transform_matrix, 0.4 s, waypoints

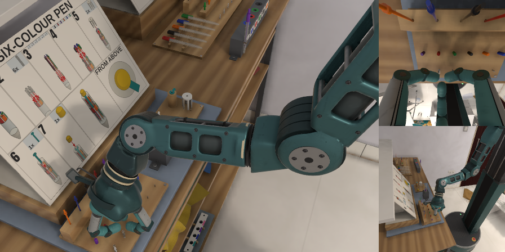R 442 134 56, 0 0 -100, -44 -90 0, 13, tips 0 -15 137, 13 7 136, -13 7 137. Base. Camera 146 419 760, 32 -61 -73, -89 -46 0
matrix: 0.898 -0.440 -0.005 0.442 -0.440 -0.898 -0.001 0.134 -0.004 0.002 -1.000 0.056; gripper: 0.013; thumb: 0.000 -0.015 0.137; index: 0.013 0.007 0.136; middle: -0.013 0.007 0.137
base: 0.000 0.000 0.000

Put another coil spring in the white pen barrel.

matrix: 0.897 -0.442 -0.001 0.440 -0.442 -0.897 0.004 0.141 -0.002 -0.003 -1.000 0.052; index: 0.013 0.008 0.136; middle: -0.012 0.007 0.136
base: 0.000 0.000 0.001
